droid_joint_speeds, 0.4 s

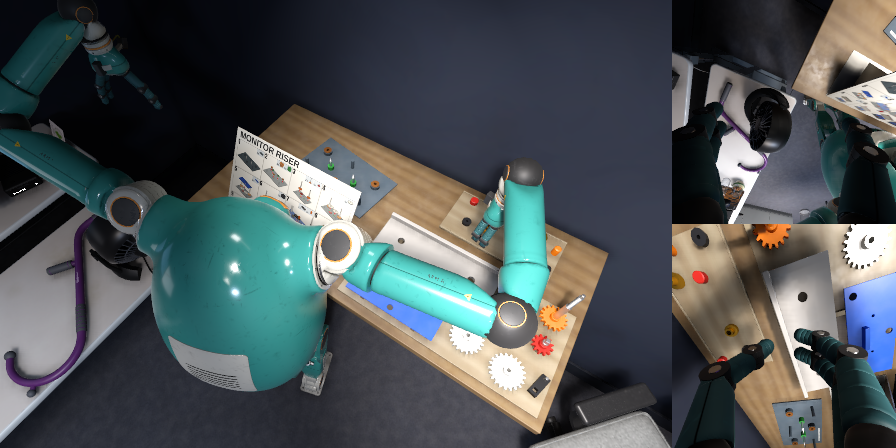R joints 126 135 -107 114 -81 97 39, 251 -554 1028, 0 1 -100, -82 58 0, 21, tips 0 -20 145, 12 19 147, -12 19 146. L joints 149 104 -102 104 -61 115 -58, 332 410 1215, -1 -1 -100, 0 -100 1, 126, tips 0 75 145, 12 -74 147, -12 -74 147. Torso joints 464. Base. Camera -321 -329 1876, 51 16 -84, 24 -97 -3

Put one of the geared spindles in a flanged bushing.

[-0.46, 0.16, 0.29, -0.58, 0.04, -0.04, -0.75, 0.83, 0.000, 0.000, 0.000, 0.000, 0.000, 0.000, 0.000, 0.000, 0.000, -0.01, 0.00, -0.01, 0.00, 0.00, -0.01, 0.00, 0.00, 0.000, 0.000, 0.000, 0.000, 0.000, 0.000, 0.000, 0.000, 0.000, 0.001, 0.000, 0.000, 0.000]
